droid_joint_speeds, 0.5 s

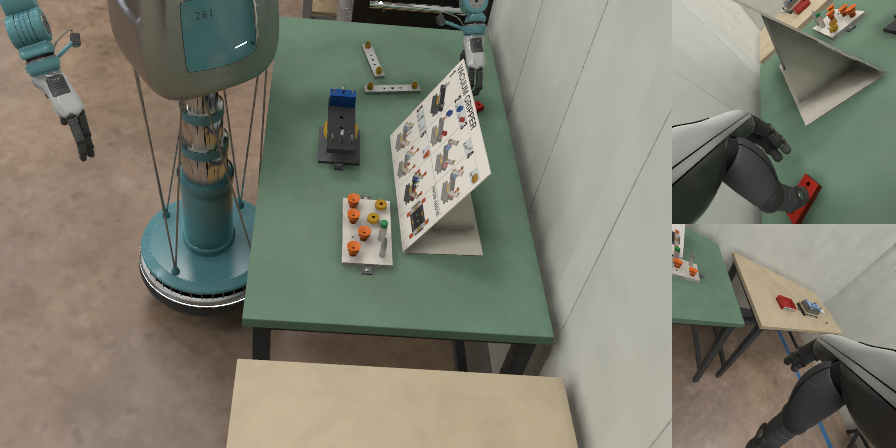R joints 10 143 -42 129 -29 5 156, 338 -455 1153, 0 0 -100, 100 0 0, 96, tips 15 -12 123, 21 106 124, 4 106 125. L joints 86 78 -123 59 -22 39 99, 416 601 944, -1 -1 -100, -92 39 0, 47, tips 15 -16 124, 22 -77 125, 4 -77 125. Torso joints 414. Base. Camera 1569 -794 2198, -53 45 -72, 58 81 8

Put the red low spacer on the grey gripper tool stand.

[0.01, 0.00, 0.00, 0.00, 0.00, 0.00, 0.00, 0.00, 0.000, 0.000, 0.000, 0.000, 0.000, 0.000, 0.000, 0.000, 0.000, -0.52, -0.25, 0.16, -0.37, 0.51, -0.34, 0.07, 0.52, 0.000, 0.000, 0.000, 0.000, 0.000, 0.000, 0.000, 0.000, 0.000, 0.000, 0.000, 0.000, 0.000]
